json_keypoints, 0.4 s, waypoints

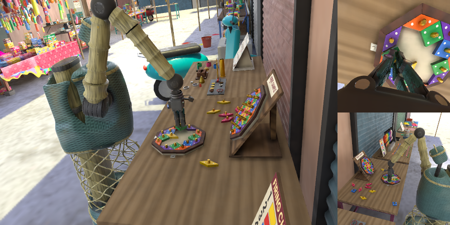R 523 -267 65, -1 0 -100, -19 -98 1, 6. Base. Camera 621 -1534 707, -11 91 -41, 99 5 -15
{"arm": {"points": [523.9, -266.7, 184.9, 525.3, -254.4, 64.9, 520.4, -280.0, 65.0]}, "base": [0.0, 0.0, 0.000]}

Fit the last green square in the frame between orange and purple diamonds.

{"arm": {"points": [523.9, -266.6, 178.9, 524.8, -257.2, 58.9, 520.9, -277.1, 59.0]}, "base": [0.3, 0.0, -0.002]}
